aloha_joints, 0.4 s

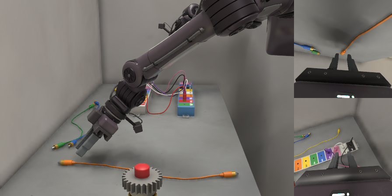R joints 63 46 -64 93 -59 -38 111, 647 -198 152, 61 5 -79, 9 -100 1, 27. L joints 77 77 -110 92 -25 -37 -48, 537 541 43, 54 44 -72, -63 77 -1, 27. Torso joints 792. Base. Camera -12 1230 437, 43 -86 -28, -90 -44 -1
[1.343, 1.351, -1.928, 1.612, -0.442, -0.653, -0.840, 0.24, 1.103, 0.807, -1.124, 1.626, -1.035, -0.660, 1.930, 0.24, 0.792, 0.000, 0.000, 0.000]

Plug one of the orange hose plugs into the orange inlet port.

[1.344, 1.347, -1.925, 1.613, -0.448, -0.656, -0.835, 0.24, 1.102, 0.807, -1.124, 1.626, -1.035, -0.660, 1.930, 0.24, 0.792, 0.000, 0.000, 0.000]
